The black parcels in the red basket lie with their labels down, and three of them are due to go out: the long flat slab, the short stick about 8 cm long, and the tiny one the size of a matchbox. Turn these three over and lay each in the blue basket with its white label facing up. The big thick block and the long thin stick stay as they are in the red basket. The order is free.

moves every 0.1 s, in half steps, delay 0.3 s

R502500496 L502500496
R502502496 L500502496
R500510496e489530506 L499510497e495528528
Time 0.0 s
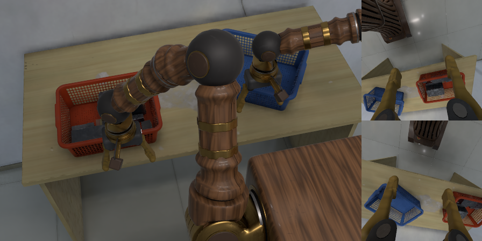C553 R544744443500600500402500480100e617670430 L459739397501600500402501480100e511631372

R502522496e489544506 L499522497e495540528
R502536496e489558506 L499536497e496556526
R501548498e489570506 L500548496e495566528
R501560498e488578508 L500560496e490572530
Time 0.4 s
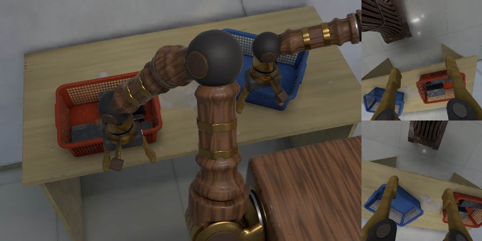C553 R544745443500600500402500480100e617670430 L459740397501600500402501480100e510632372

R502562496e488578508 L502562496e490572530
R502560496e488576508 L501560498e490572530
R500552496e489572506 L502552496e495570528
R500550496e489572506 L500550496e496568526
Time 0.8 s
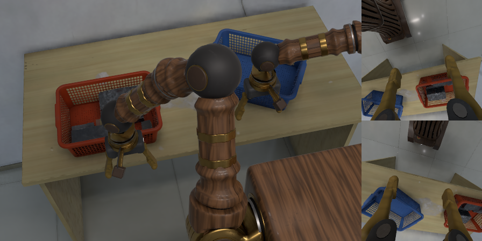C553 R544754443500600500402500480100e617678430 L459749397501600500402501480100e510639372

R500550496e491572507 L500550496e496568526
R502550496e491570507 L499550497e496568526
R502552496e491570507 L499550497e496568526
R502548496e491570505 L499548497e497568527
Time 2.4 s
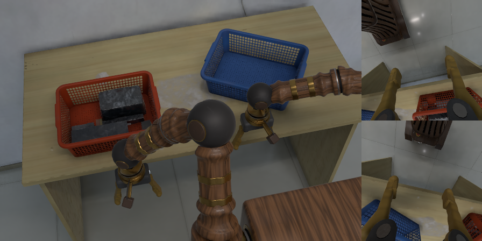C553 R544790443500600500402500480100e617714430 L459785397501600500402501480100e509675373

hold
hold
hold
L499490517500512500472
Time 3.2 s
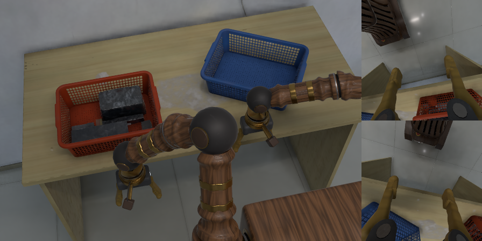C553 R544793443500600500402500480100e617719430 L459787398501600500401501483090e511680372

L499464575502548501500e487524538
L498464577502548501500e482526538
L499466575500548500500e475528539
L499472575500548500500e469530543
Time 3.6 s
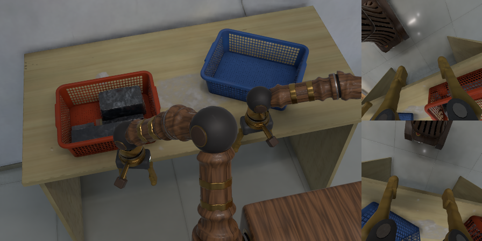C553 R544793443500600500402500480100e617719430 L459782410500600500400501509072e511681373

L499476575502548501500e466532546
L499480575502548501500e462536549
L499484575503548499500e461542551
L499490575503548499500e458548554
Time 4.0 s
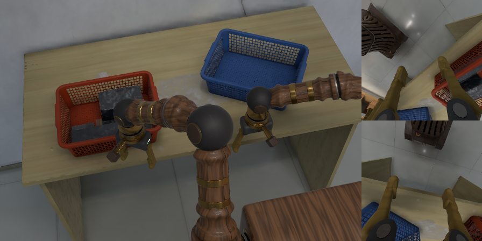C553 R544793443500600500402500480100e617719430 L458776424500600499407500537072e509683376

L499494575502548501500e457552558
L499500575502548501500e455556561
L499504575502548501500
L499510575502548501500
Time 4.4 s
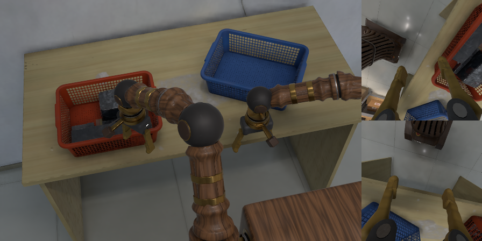C553 R544793443500600500402500480100e617719430 L458774437500600500421501562072e504686380

L500516574502548501500
L500518574500548500500
L501520572500548500500
L501522572502548501500
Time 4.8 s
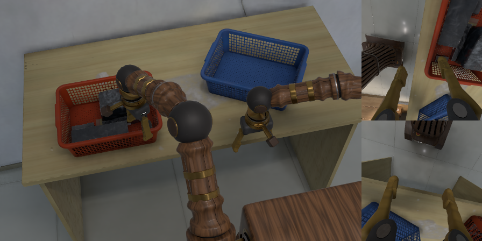C553 R544793443500600500402500480100e617719430 L458775451500600500442500581072e499692386

L501522570503548499500
L501522565503546499500
L501520555503540499500
L502514531502528501500
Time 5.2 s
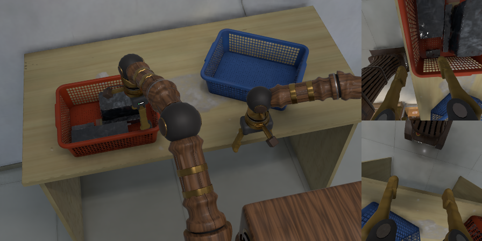C553 R544793443500600500402500480100e617719430 L458778464500600499467501595072e493702394

L504506510
hold
hold
hold
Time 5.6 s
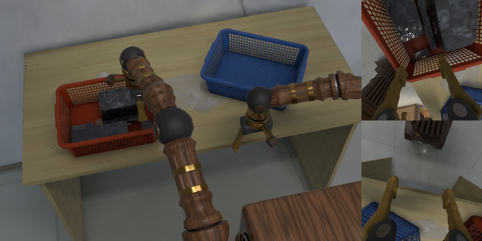C553 R544793443500600500402500480100e617719430 L458782474500600499489501599072e488714401

hold
hold
hold
L505498489
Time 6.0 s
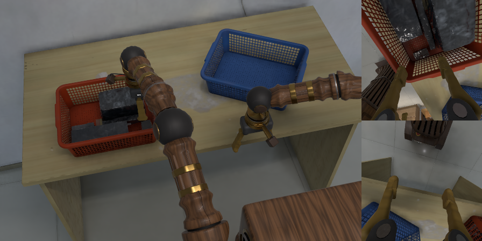C553 R544793443500600500402500480100e617719430 L458782474500600500490500599072e488715401

L505498487
hold
hold
hold
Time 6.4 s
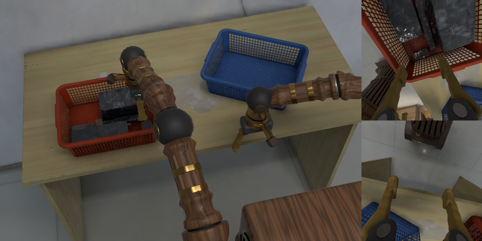C553 R544793443500600500402500480100e617719430 L458781474500600500490500599072e488715401

L512532492
L522566494
L525592493
L519592495
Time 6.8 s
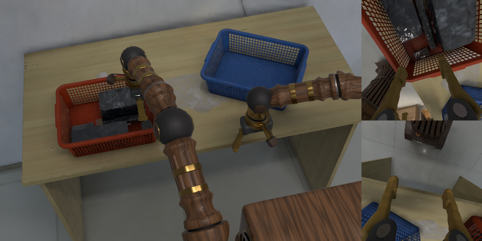C553 R544793443500600500402500480100e617719430 L458781474500600500490500599072e488714401

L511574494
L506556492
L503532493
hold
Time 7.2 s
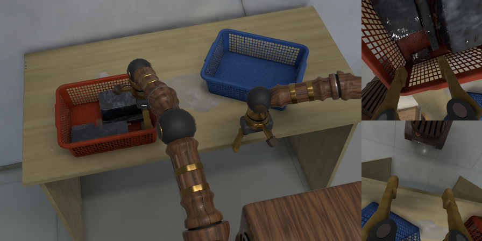C553 R544793443500600500402500480100e617719430 L461796474500600499490501599072e490717403

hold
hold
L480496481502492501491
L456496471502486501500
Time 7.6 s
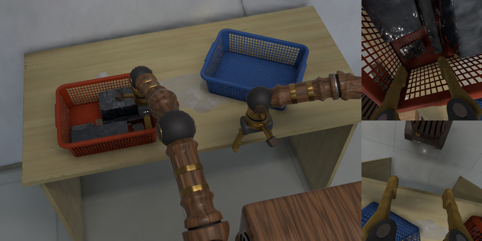C553 R544793443500600500402500480100e617719430 L461802474500600500490500599072e489721404

L445496466502484501500e470538505
L454498470500486500500
L474498480
hold
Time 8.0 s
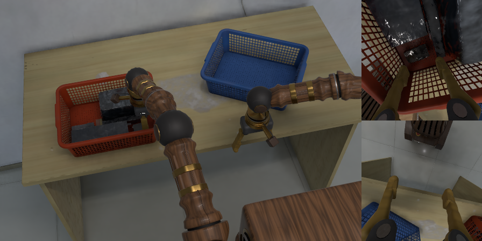C553 R544793443500600500402500480100e617719430 L457801472500600500485500599063e488720403

hold
hold
L503498493
hold
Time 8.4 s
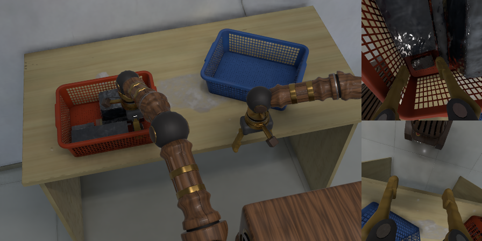C553 R544793443500600500402500480100e617719430 L452801470500600500480500598063e485720403

L504500491500496500500
L508504492501490498500
L509508493501486498500
L509510493503488499500
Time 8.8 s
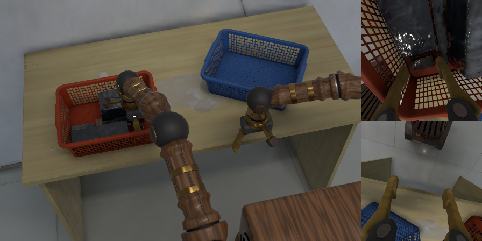C553 R544793443500600500402500480100e617719430 L452801470500600500480500598063e485720403

L506512492
L503512493
L503514493
L503516493
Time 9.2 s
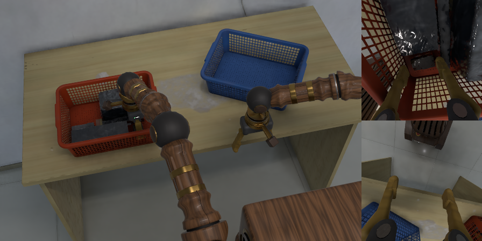C553 R544793443500600500402500480100e617719430 L453803470500600501474500596063e486720403

L503516493
L501516492
L501518492
L501518492
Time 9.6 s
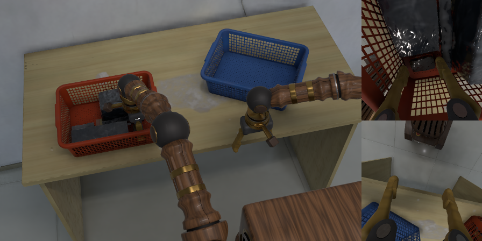C553 R544793443500600500402500480100e617719430 L453805470500600501473499596063e486720403

L501518492
R501500498 L500500494498500499500
hold
hold
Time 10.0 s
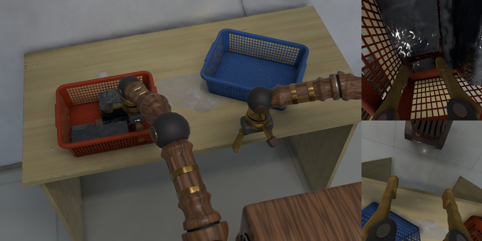C553 R544793443500600500402500480100e617719430 L453806470500600503473497596063e486721403

hold
hold
hold
L504500491497498501500
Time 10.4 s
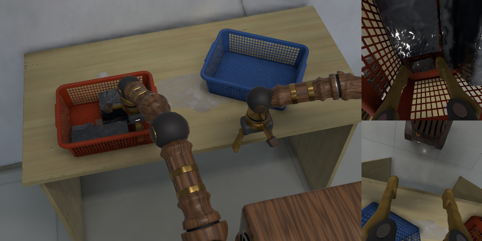C553 R544793443500600500402500480100e617719430 L453806470500600502473498596063e486720403

L504504491495498502500
L504510491493498501500
L504514491
L504518491
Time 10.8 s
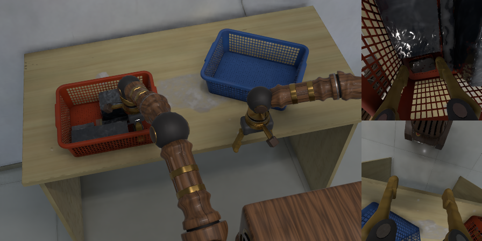C553 R544793443500600500402500480100e617719430 L452806470500600501473499596063e486721403

L502520490
R501500498 L502500494500500500500
L500488494500500500500
hold
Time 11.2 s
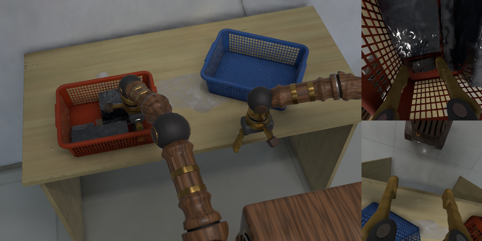C553 R544793443500600500402500480100e617719430 L453806470499600500473500596063e486722404

hold
L502500494
hold
hold
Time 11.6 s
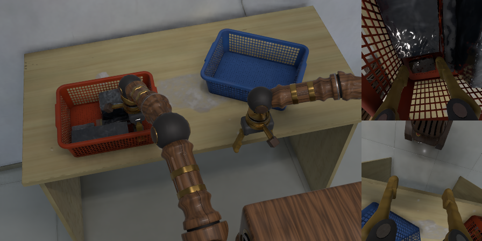C553 R544793443500600500402500480100e617719430 L452806470499600499473500596063e486722404

L505500493498500499500
L508502492
L509504493501502498500
L509506493
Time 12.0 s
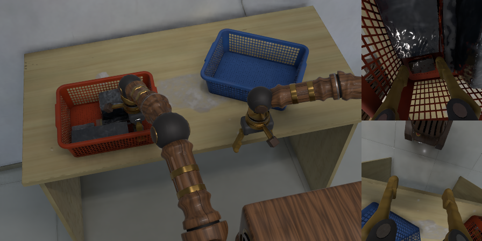C553 R544793443500600500402500480100e617719430 L452806470499600499473501596063e486722404

L509506495
L507506494
L507506494
hold
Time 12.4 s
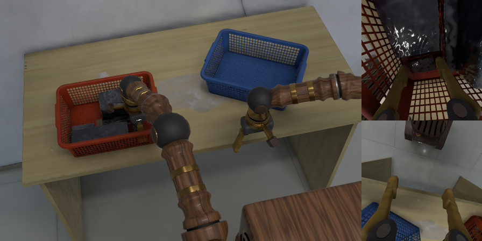C553 R544793443500600500402500480100e617719430 L453807470500600499473501596063e486722404

hold
hold
L503498493500500500489
hold
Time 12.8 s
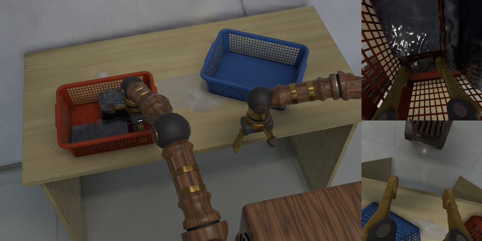C553 R544793443500600500402500480100e617719430 L454808470500600499473501596063e486723404

hold
hold
hold
hold
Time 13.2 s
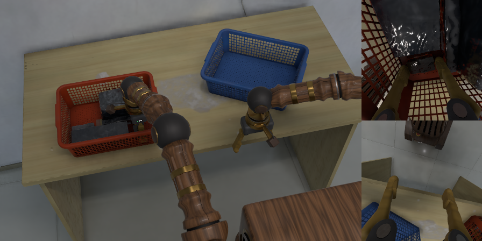C553 R544793443500600500402500480100e617719430 L454808470500600499474501596060e486723404

R500494500497508503462 L502462494
R500488500493516506500 L502422494
R499482502489524511500 L502384494500498500500
R497478501488526512500 L506370490499496497500
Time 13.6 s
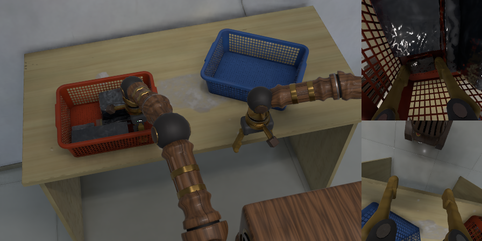C553 R544793443500600500402500480100e617719430 L454808470500600499473501596060e486723404

R496478505488530514500 L514374488498490490500
R496478505488530514500 L523388486496482483500
R496476505488530514500 L535420484496474474500
R496476505488530514500 L542454483495470470500
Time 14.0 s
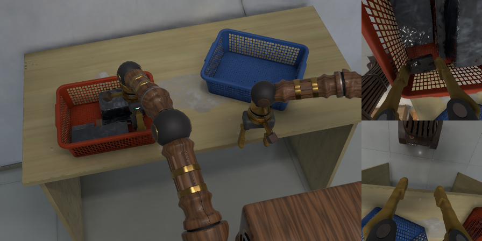C553 R544790444494600494400494493062e620719430 L454790470501600499472501596060e487716401

R497476503486530514500 L544478482494466467500
R497478503486532514500 L544486482494466467500
R497476503486532514500 L546488484495466465500
R496476505488532514500 L544488483495466465500
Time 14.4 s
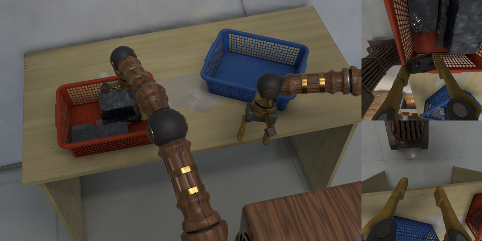C553 R543787445484598489402486512062e624720431 L459777469515599498459508591060e485712399

R496476505488530514500 L544488483495464465500
R496476505486530514500 L543488485494464467500
R497476503486530514500 L544486488494464467500
R496476505486530514500 L544486488494466467500
